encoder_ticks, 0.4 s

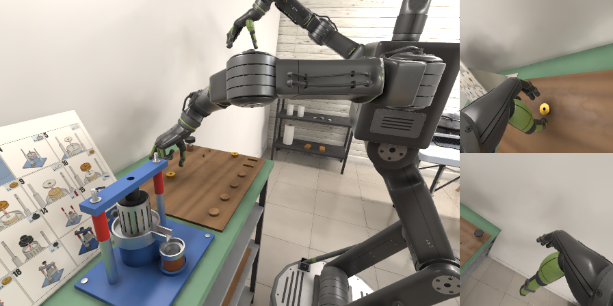R joints 119 43 -86 87 -96 89 -137, 548 -222 415, 0 0 -100, 100 0 0, 96, tips 15 -12 123, 21 106 124, 4 106 125, -13 107 122, -28 104 102. L joints 91 32 -111 80 55 -70 97, 614 232 59, -1 0 -100, -82 -58 1, 51, tips 15 -14 124, 23 -80 126, 6 -80 125, -10 -40 67, -21 -39 59. Torso joints 454. Base. Camera 193 816 416, 32 -85 -41, -93 -37 4
3404,2542,1074,3037,959,3056,493,96,15,-12,123,21,106,124,4,106,125,-13,107,122,-28,104,102,3079,2414,782,2962,2675,1254,3147,51,15,-14,124,23,-80,126,6,-80,125,-10,-40,67,-21,-39,59,454,0,0,2048

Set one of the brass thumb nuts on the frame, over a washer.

3407,2539,1075,3031,961,3059,490,96,15,-12,123,21,106,124,4,106,125,-13,107,122,-28,104,102,3087,2411,761,2964,2678,1270,3162,50,15,-14,124,23,-80,125,6,-80,125,-10,-40,66,-21,-39,59,451,0,0,2048
